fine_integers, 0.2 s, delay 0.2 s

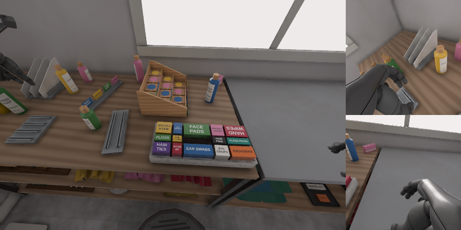R 248 -521 128, 24 42 -87, 87 -49 0, 65, tips 15 7 124, 24 87 125, 6 87 125, -10 40 66, -21 39 59. L 616 502 214, 19 -10 -98, -46 -89 0, 42, tips 15 -18 125, 24 -75 125, 6 -75 125, -10 -40 66, -21 -39 60. Base. Head -6 40. Camera 141 -9 490, 67 -7 -74, -10 -100 1
24780,-52078,12840,-24328,-14200,-6283,6536,1478,653,12437,2417,8720,12534,619,8657,12539,-976,4035,6579,-2113,3900,5936,61638,50210,21351,29834,-7232,3293,4216,1527,-1807,12467,2377,-7528,12538,631,-7519,12512,-993,-4015,6610,-2123,-3926,5969,0,0,0,-970,6992

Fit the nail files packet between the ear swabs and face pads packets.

24636,-52173,12827,-24323,-14200,-6309,6598,1489,613,12435,2413,8770,12534,615,8662,12538,-981,4052,6543,-2083,3900,5936,61466,50108,21498,29833,-7238,3306,4196,1539,-1782,12469,2376,-7488,12538,628,-7524,12508,-999,-4018,6671,-2054,-3929,5958,-2478,-7507,-1192,-943,6992
